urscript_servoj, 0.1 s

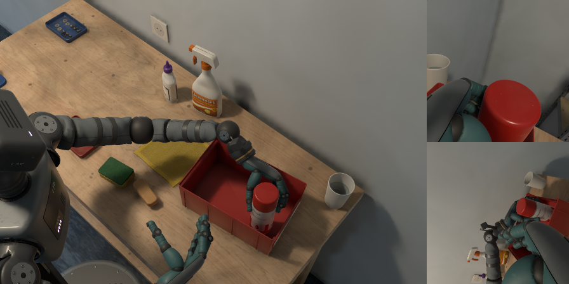R joints 41 27 12 114 -84 87 -87, 409 -102 362, -21 97 14, 88 25 -40, 96, tips 15 -12 123, 21 106 124, 4 106 125, -13 107 122, -28 104 102. L joints 60 21 -35 61 77 -56 27, 626 37 143, -6 -78 -62, -100 7 0, 58, tips 14 -4 124, 21 -76 125, 4 -78 125, -13 -76 122, -28 -88 110. Torso joints 715. Camera 463 -510 1227, 3 58 -82, 100 -5 0
servoj([0.7114, 0.4714, 0.2017, 1.9893, -1.4583, 1.5258, -1.5218]) # right
rq_move(0) # right
set_thumb([0.015, -0.012, 0.123]) # right
set_index([0.021, 0.106, 0.124]) # right
set_middle([0.004, 0.106, 0.125]) # right
set_ring([-0.013, 0.107, 0.122]) # right
set_little([-0.028, 0.104, 0.102]) # right
servoj([1.0461, 0.3697, -0.6180, 1.0716, 1.3355, -0.9803, 0.4707]) # left
rq_move(102) # left
set_thumb([0.014, -0.004, 0.124]) # left
set_index([0.021, -0.076, 0.125]) # left
set_middle([0.004, -0.078, 0.125]) # left
set_ring([-0.013, -0.076, 0.122]) # left
set_little([-0.028, -0.088, 0.110]) # left
set_torso([0.715])

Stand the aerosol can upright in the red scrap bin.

servoj([1.0162, 0.3573, -0.6137, 1.0438, 1.3407, -0.9525, 0.4247]) # left
rq_move(140) # left
set_thumb([0.016, -0.043, 0.118]) # left
set_index([0.020, -0.056, 0.121]) # left
set_middle([0.005, -0.066, 0.123]) # left
set_ring([-0.012, -0.070, 0.121]) # left
